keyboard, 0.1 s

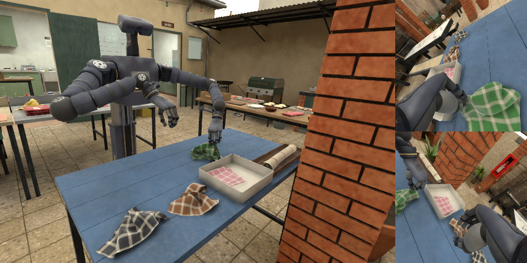R -118 264 865, 10 99 -3, 95 -10 -30, 26, tips 15 27 124, 21 68 126, 4 68 125, -13 69 121, -27 71 109. L 97 419 1052, 0 100 2, 24 -2 97, 0, tips 16 -39 125, 21 -51 126, 5 -49 125, -12 -47 121, -28 -49 109. Base. Camera 529, 1 32 95, 100 -4 0

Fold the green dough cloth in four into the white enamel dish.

R> d5 f10 w11 q1 L> d3 r2 w5 q2
